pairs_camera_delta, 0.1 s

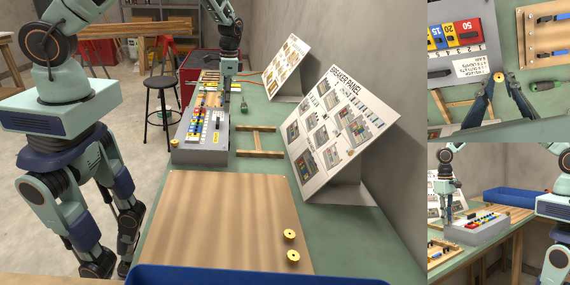R 50 -161 1017, -3 85 53, -5 -53 85, 24. Base. Camera 486, 1 -85 -53

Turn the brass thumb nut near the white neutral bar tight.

position x=+1 y=-1 z=+1 rotation rx=-1.2 ry=+26.3 rz=+15.5 grip=-10 | base forward=+0 left=+0 turn_left=+0.0
